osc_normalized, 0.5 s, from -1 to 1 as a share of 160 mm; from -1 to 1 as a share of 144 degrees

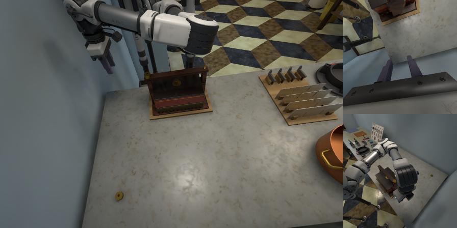R 482 -197 229, 0 -1 -100, 100 3 0, 40. Base. Camera 998 94 623, -56 -8 -83, 0 100 -9

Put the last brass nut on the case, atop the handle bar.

[0.599, 0.067, 0.003, 0.003, 0.000, 0.104, 0.28, 0.000, -0.003, 0.000]
